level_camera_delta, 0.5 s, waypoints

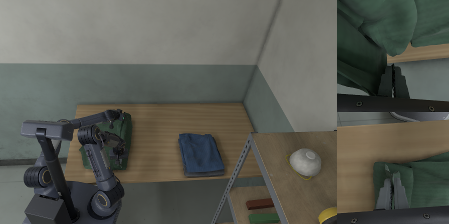R -198 1517 1070, -1 99 10, -99 0 -13, 4. L -218 1511 1495, 37 62 69, -88 0 47, 3. Base. Camera 1603, 6 70 72, 100 -8 0

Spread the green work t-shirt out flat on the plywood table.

R501499501500500500496 L500500500500500500497 B500500500
